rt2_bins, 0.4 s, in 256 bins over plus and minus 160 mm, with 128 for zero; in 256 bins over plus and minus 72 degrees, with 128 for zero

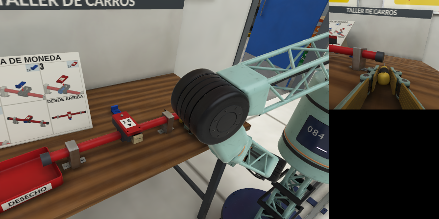R 368 -382 842, 16 -98 -8, -99 -16 0, 32. Base. Camera 980 128 1420, -55 -63 -55, -80 59 12

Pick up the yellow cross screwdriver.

0 119 131 135 128 128 128 255 128 128 128
